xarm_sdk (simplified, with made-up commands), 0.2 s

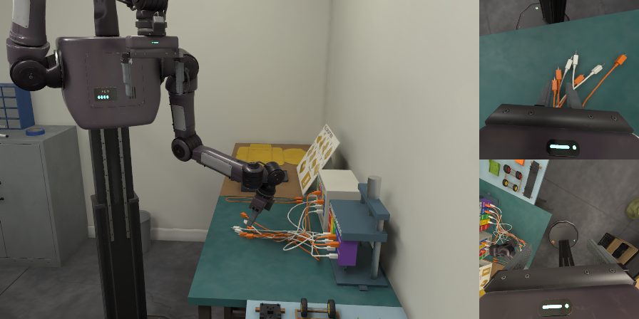R 442 36 591, 0 0 -100, 0 -100 0, 110. L 218 426 68, -27 -26 -93, -69 72 0, 27. Base. Camera 1366 -211 706, -85 44 -29, 45 89 0
right.set_servo_cartesian([442.3, 36.3, 591.4, 179.9, 0.1, 0.0])
right.set_gripper_position(850)
left.set_servo_cartesian([218.0, 425.5, 67.6, -179.9, -21.8, -136.2])
left.set_gripper_position(207)
base.move(0.0, 0.0, 0.0)

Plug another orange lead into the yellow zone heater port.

right.set_servo_cartesian([442.6, 36.4, 591.2, 179.9, 0.1, 0.0])
left.set_servo_cartesian([216.6, 422.4, 65.6, -179.9, -20.6, -139.3])
left.set_gripper_position(253)
base.move(0.1, 0.1, 0.0)
